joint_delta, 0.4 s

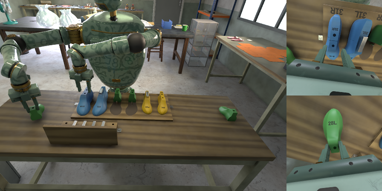R joints 98 63 -90 99 -126 102 -29, 525 -360 78, 0 0 -100, -55 84 0, 28. L joints 115 -14 -103 87 128 -90 119, 388 -143 109, 0 0 -100, 11 99 0, 46. Torso joints 209. Base. Camera 1116 157 590, -82 3 -57, 1 100 5

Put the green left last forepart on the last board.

R588470498577507592395490 L522676499683482502506500 B500500500
